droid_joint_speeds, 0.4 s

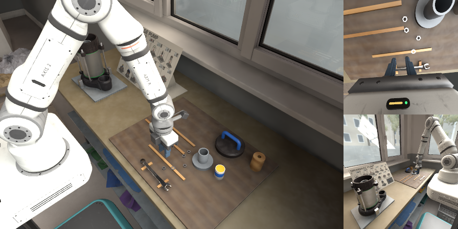R joints 30 33 129 1 17 -27, 407 -198 82, 1 0 -100, -7 -100 0, 25. Torso joints 563. Base. Camera 45 -650 809, 49 55 -68, 74 -67 -1

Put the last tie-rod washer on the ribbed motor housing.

[0.20, 0.19, -0.17, 0.04, -0.02, -0.34, 0.77, 0.000, 0.000, 0.000, 0.000]
